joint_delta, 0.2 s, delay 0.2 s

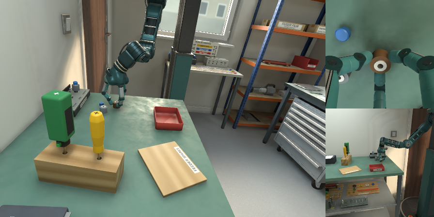R joints -79 35 68 -39 -94 -107, 243 482 26, 0 0 -100, -100 0 0, 28, tips 0 -22 152, 20 12 152, -19 11 152. Torso joints 690. Base. Camera 150 1226 393, -14 -88 -45, -99 9 13

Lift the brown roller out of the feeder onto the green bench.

R500501506500495496509t500493500i506504500m494503500 B500500500
